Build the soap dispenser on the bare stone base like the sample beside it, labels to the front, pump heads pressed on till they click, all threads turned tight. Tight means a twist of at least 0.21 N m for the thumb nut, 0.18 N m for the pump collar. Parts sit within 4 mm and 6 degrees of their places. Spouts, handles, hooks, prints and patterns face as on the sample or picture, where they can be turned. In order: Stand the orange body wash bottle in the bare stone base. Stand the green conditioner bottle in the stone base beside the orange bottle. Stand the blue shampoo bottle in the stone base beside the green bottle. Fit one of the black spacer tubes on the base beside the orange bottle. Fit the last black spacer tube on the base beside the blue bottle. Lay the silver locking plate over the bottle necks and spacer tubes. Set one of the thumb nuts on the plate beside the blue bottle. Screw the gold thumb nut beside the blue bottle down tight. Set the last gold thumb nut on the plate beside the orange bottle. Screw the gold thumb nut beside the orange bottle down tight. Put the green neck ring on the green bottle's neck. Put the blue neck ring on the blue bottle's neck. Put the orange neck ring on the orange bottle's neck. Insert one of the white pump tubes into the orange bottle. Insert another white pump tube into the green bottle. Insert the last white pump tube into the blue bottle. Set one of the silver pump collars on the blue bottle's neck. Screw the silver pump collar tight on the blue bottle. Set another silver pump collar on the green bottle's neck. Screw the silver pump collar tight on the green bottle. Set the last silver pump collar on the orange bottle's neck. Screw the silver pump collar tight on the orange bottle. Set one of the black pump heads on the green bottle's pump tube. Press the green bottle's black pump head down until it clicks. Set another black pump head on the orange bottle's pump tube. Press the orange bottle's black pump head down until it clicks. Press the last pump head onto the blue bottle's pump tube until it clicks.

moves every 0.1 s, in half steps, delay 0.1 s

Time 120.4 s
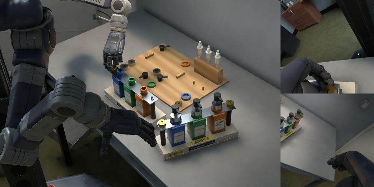C539 R477693441500600500592500540096t515488623i521606624m504606625r487607622l472604602e407697447 L451754612500600500547500588021t516471624i524435625m506435625r490460565l479461559e406693673

L497498501500594500500t500487496i499507498r500500497l501499497
L497498501500594500500t500486496i498508498m499508497r500500497e598472475
L497500501500594500500t500492498i499504499m500505499r500500499l500500499
L497500501500596500500t500499500i501500500m501500500r500500502l500501501e582472467
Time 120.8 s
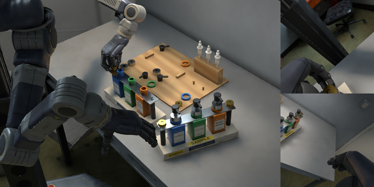C539 R478693441500600500592500540096t515488623i521606624m504606625r487607622l472604602e407697447 L451754612500600500590500544020t516470624i524435625m506435625r491460561l479460556e422688670

L497500501500576500500t500501500i501498500m501498500r500500502
L496500502500538500500t500502500i500497500m500497500
Lt500503500i500496500m500496500
Lt500503500i500496500m500496500
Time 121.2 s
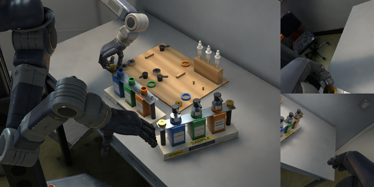C539 R478693441500600500592500540096t515488623i521606624m504606625r487607622l472604602e407697447 L451754611500600500600500492024t516473624i524434625m507433626r491460563l479461557e435684664

hold
L500498500500494500500r500500501l500500501
L498498499500464500500t499501500r500500502l500500502
L497500501500426500500t499501500i499500500e443518529
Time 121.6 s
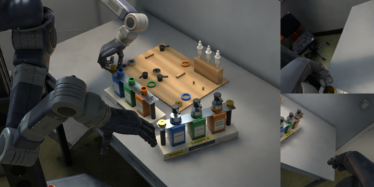C539 R477693441500600500592500540096t515488623i521606624m504606625r487607622l472604602e407697447 L451754612500600500600500493031t516475624i525430625m507429626r491460563l479461557e434684664

L496500502500408500500t499501500r499500502l500500502
L498500503500406500500t500501500
L496500502500406500500e406524527
L497498501499406497500t500496500i500503500m499504500
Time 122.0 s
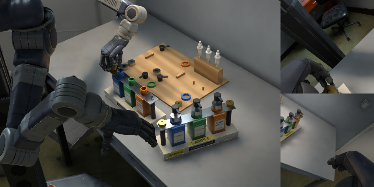C539 R477693441500600500592500540096t515488623i521606624m504606625r487607622l472604602e407697447 L451754612500600500585500553032t515476624i524430625m507429626r490460566l479461559e419690670

L497498501501406498500t500495500i500505500m499506500
L497500501500410500500t500495500m500506500e395524500
L498500499498444499500t500495500i500505500m500506500
L499498502500486500500t500500499i501500500m500501499
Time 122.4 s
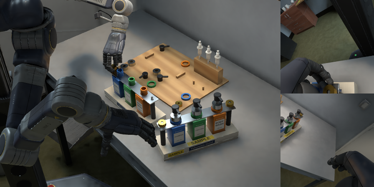C539 R477693441500600500592500540096t515488623i521606624m504606625r487607622l472604602e407698447 L451754612500600500524500597024t515472625i524434625m506434626r490460566l479461559e393695673

L499500502500534500500t501493498i500502499m500504498r500500499l500500499
L499500502500572500500t502486496i499505498m500507497r500500497l501500497
L500500500500590500500t502482494i498508497m500510496e607472496
L498500499500596500500t500483495r500500497l501499497
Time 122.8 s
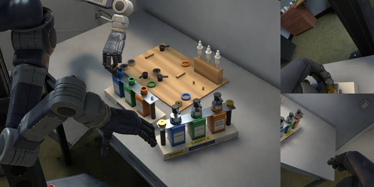C539 R477693441500600500592500540096t515488623i521606624m504606625r487607622l472604602e407697447 L451754612500600500554500584020t516471624i524435625m506435625r490460564l479461558e408692673

L497498501500596500500i499508498r500500497l501499497
L497498501500594500500t499487497i499506499m500507498l500500498e594472473
L497498501500594500500t500495499i500502500m500503499r500500501l500501501
L496500502500590500500t501500500i500499500m500499500
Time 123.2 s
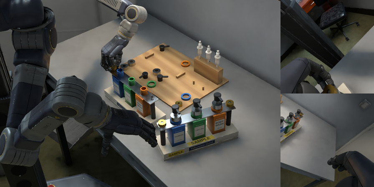C539 R477693441500600500592500540096t515488623i521606624m504606625r487607622l472604602e406697447 L451754612500600500596500526020t517471624i524436625m506435625r490460561l479460555e429686667

L496500502500556500500t500501500i500497500m500498500
L496498502500514500500t500502500i500496500m500496500
L496500502500466500500e478504514
L497500501500428500500t499501499i500499500
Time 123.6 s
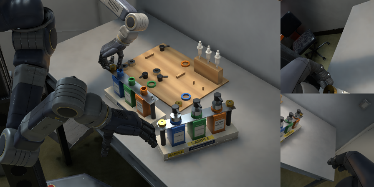C539 R477693441500600500592500540096t515488623i521606624m504606625r487607622l472604602e406697447 L451753612500600500600500497026t518473624i524432625m506432625r490460563l479461556e432685666

L497500501500410500500
L497500501500404500500e413526530
L499500502500404500500t500501500m500499500r500500501l500500501
L499498502500406500500t498499501i500502500m500503500r500500504l500500503
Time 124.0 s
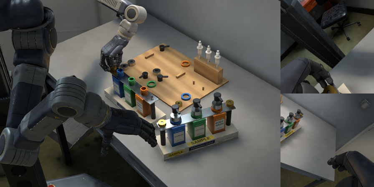C539 R477693441500600500592500540096t515488623i521606624m504606625r487607622l472604602e406697447 L451754612500600500579500561028t517474623i524432625m506431625r490460563l479461556e414691672

L497498501500406500500t498498501i500504500m500505500e393524511
L497500501501410498500t499497501m500505500r500499502
L497500501498444499500t500496500i500504500m500505500
L499498502498486499500t500499499i500499500m500501499
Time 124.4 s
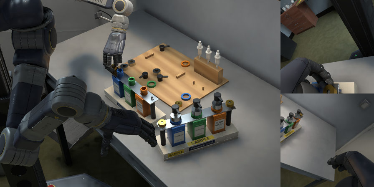C539 R477693441500600500592500540096t515488623i521606624m504606625r487607622l472604602e407697447 L451754612500600501529499596024t515473625i524434625m506434626r490460566l478461559e396695673

L499500502500534500500t501492498i499502499m500504498r500500499
L500500500500572500500t501486496i499506499m500507497r500500497l501500498
L500500500500590500500t501482495i499509498m500510497e609470500
L498500499500596500500r500500497l501499497
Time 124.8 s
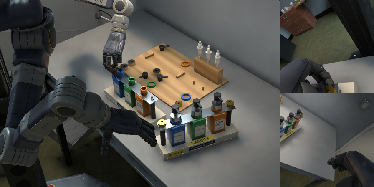C539 R477693441500600500592500540096t515488623i521606624m504606625r487607622l472604602e407697447 L451754612500600500546500589021t516471624i524435625m506434625r490460565l479461559e402694673

L497500501501596498500t499482494m499510496r500500497
L497500501500594500500t499486496i499506498m499508497e593472472
L497500501500594500500t500495499i500502500m500503499r500500501l500501500
L497500501500590500500t500501500i500499500m501499500l500501501
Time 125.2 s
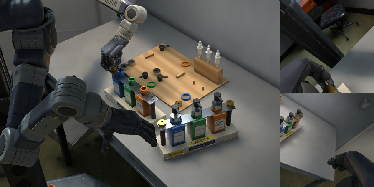C539 R477693441500600500592500540096t515488623i521606624m504606625r487607622l472604602e406697447 L451754612500600500596500527020t517471624i524436625m506435625r490460561l479460556e429686667

L497498501500558500500t500502500i500497500m501497500
L497500501500514500500t500502500i500496500m500496500l500500501
L496500502500466500500t500503500i500496500m500496500e478504514
L496500502500428500500i500497500m500497500
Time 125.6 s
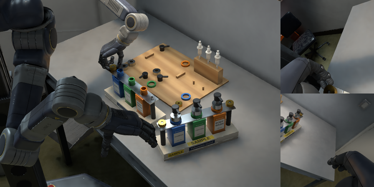C539 R477694441500600500592500540096t515488623i521606624m504606625r487607622l472604602e406697447 L451754611500600500600500493025t517473624i524433625m506432625r490460563l479461557e434685664

L498500503500408500500
L499500502500404500500t499501500i500499500m500499500r500500501l500500501e413526530
L497498501500406500500i500499500r500500502l500500502
L497498501501406498500t498496500i500503500m500504500r500500503e399524520
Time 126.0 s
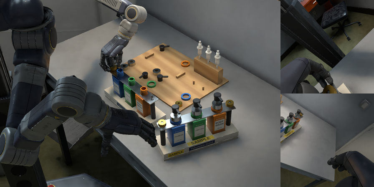C539 R477693442500600500592500540096t515488623i521606624m504606625r487607622l472604602e406697447 L451754612500600500579500561031t517476624i524430625m506429625r490460564l478461558e414691672

L497500501501406498500t499495500i500505500m500505500
L497500501498410499500t499495500m500505500
L498498499498442499500t500496500i500505500m500506500
L500498500500480500500t500498499i499501500m500502499e480500501
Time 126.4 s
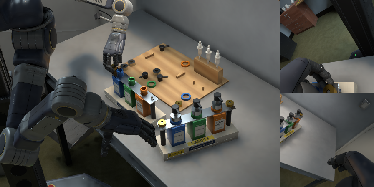C539 R477693441500600500592500540096t515488623i521606624m504606625r487607622l472604602e407697447 L451754612500600500529500596024t515472625i524434625m506433626r490460566l478461559e396695672

Lt501491498i499503499m500505498r500500498l501500499
L499500502t502483495i499506498m499508496r500500497l501500497
L499500502500504500500t502481494i499508497m499509496
L497500501500536500500i498509497r500500497l501500497
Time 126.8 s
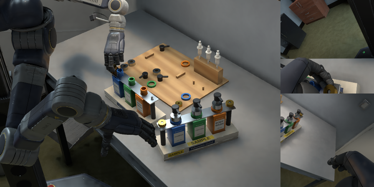C539 R478693441500600500592500540096t515488623i521606624m504606625r487607622l472604602e407697447 L451754612500600500520500598020t516470624i524435625m506435625r490460564l479461557e393695672

L497498501500574500500m500509497r500500497
L497498501500592500500t501483495r500500497l500500498
L497500501500596500500r500500497l500500498e607470489
L497500501500596500500
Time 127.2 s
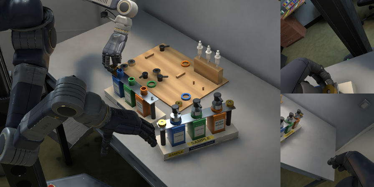C539 R477693441500600500592500540096t515488623i521606624m504606625r487607622l472604602e407697447 L451754612500600500562500579020t516470624i523435625m506435625r491460561l479461555e408692672

L497498501500594500500t500486496i499507499m500507498r500500498l500500498
L496498502500594500500t500494498i500503499m500503499r500499500l500499500e585472469
L496500502500590500500t500501500i500499500m500499500r500500501l500500501
L497500501500556500500t500501500i500497500m500498500
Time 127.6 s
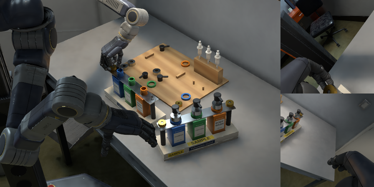C539 R477693441500600500592500540096t515488623i521606624m504606625r487607622l472604602e406697447 L451754612500600500598500517021t515471624i523435625m506435625r491460559l479461553e429686667

L497498501500514500500t500502500i500496500m500496500
L496500502500466500500t500503500i500496500m500496500e478504514
L496500502500428500500i500498500
L498500503498410499500t500503500r500500501l500500501
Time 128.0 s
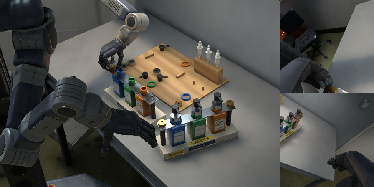C539 R477693441500600500592500540096t515488623i521606624m504606625r487607622l472604602e406697447 L451754612500600500599500511029t516475624i523431625m506431625r491460560l479461554e429686667

L499500502498404499500r500500503l500500503e412526532
L497498501500404500500i500499500r499499503l500500503
L497498501500406500500t499496500i500502500m501504500r499499505l500500504
L497500501500406500500t499495500i500504500m501505500e394526509
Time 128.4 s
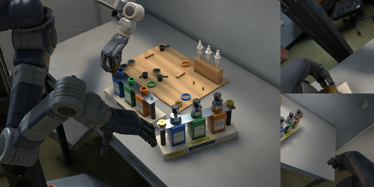C539 R477693442500600500592500540096t515488623i521606624m504606625r487607622l472604602e407698447 L451754612500600500573500568031t516477624i523430625m506430625r490460562l479461556e414691672

L497500501500410500500t500495500m500505500
L497498501500444500500t500495500i500504500m500501500r500500501
L500498500500486500500t500501500i500504500
L500500500500534500500t501494498i500502499m500504498r500500499
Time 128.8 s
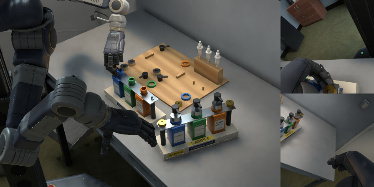C539 R477693441500600500592500540096t515488623i521606624m504606625r487607622l472604602e407697447 L451754612500600500522500598023t515472625i524434625m506434626r490459566l478461559e394696672

L499502502501572498500t502487496i499504498m500508497r500500497l501499498
L499500502500590500500t501486496e606472498
L497500501500596500500t500488497i499504499r500500497l501499497
L497500501500596500500r500500497
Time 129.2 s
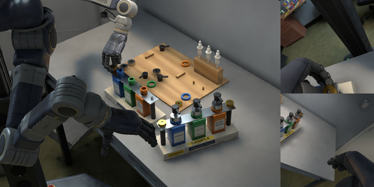C539 R478693441500600500592500540096t515488623i521606624m504606625r487607622l472604602e407697447 L451754612500600500561500579020t516471624i523435625m506435625r490459564l479460558e409692673

L497498501500594500500t499491498m500505498e594470473
L497498501500594500500t500496499i500501499m500502499r500500501l500500501
L497500501500590500500t500501500i500499500m500499500
L497500501500556500500t500501500i500497500m500498500
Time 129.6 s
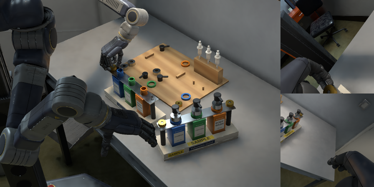C539 R477693441500600500592500540096t515488623i521606624m504606625r487607622l472604602e406697447 L451754612500600500600500509022t516472624i523435624m506435625r490460562l479460556e433685665

L496498502500514500500t500503500i500496500m500496500
L496500502500466500500i500497500e478504514
L496500502500428500500i500499500
L498500503500410500500t500501500m500498500
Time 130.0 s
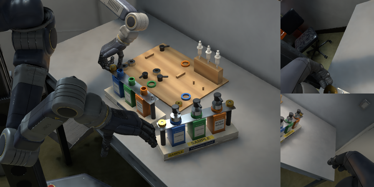C539 R477693441500600500592500540096t515488623i521606624m504606625r487607622l472604602e406697447 L451754611500600500599500511028t516475624i523431625m506431625r490459563l479460557e429686667

L499500502498404499500m500499500r500500501l500501501e413526530
L497498501498404499500t499502500i500499501r500500502l500500501
L497498501500406500500t499497500i500500501m500503500r500500503l500501502
L498500499500406500500t499496500i500503500m500505500e397524509
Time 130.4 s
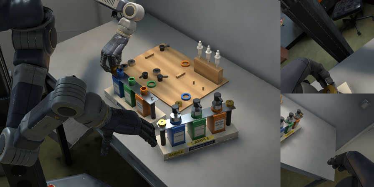C539 R477693441500600500592500540096t515488623i521606624m504606625r487607622l472604602e407697447 L451754612500600500573500568030t516475624i523431625m506430625r490460564l478460558e413691672

L497500501500410500500i500505500
L497498501500444500500t500496500i500505500m500505500
L497498501500486500500t500501500i500502500m499500500
L500500500500534500500t501494499m500503499r500500499
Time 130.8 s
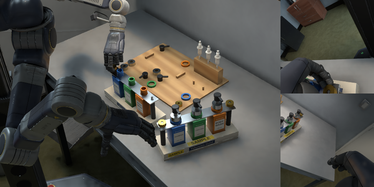C539 R477693441500600500592500540096t515488623i521606624m504606625r487607622l472604602e407697447 L451754612500600500521500598023t515473624i523434626m506434626r490460566l478461559e393695672

L502500501500574500500t501486496i500504498m500506497r500500497l501499498
L500500500500592500500e608472499
L497500501500594500500t499489497r500500497l501499497
L497500501500594500500t499489497i499506499m500506498r500500497
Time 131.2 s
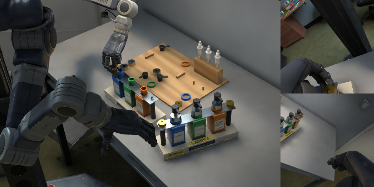C539 R478693442500600500592500540096t515488623i521606624m504606625r487607622l472604602e407697447 L451754612500600500569500573020t517470624i524435625m506435625r490460564l479460557e414691672

L496498499500594500500t499491498i499505500m500505499e594472473
L496498499500594500500t500497499i500501499m500502499r500500501l500500501
L496500502500590500500t499500500i500499500m500499500
L496500502500558500500t499501500i500497500m500497500e545482478
